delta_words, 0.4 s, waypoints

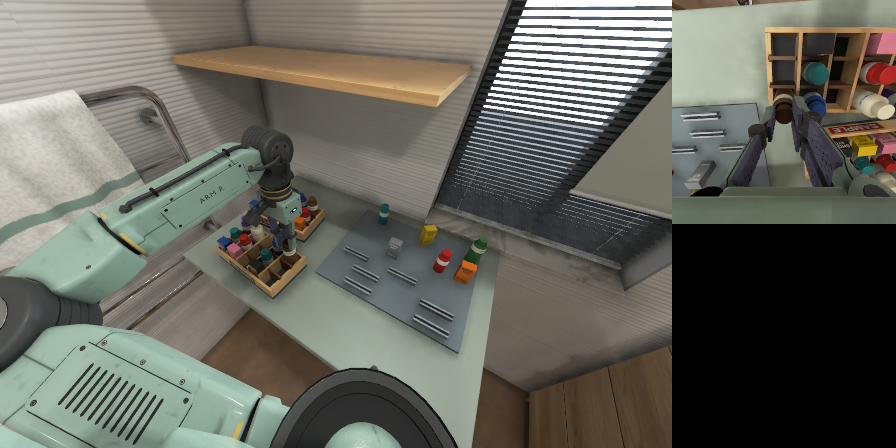R -123 424 385, 0 100 0, -81 0 59, 20. Base. Camera 547, 0 69 72, 100 0 0

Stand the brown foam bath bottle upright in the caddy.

R down 14 tipaway 0 close 6 B500500500
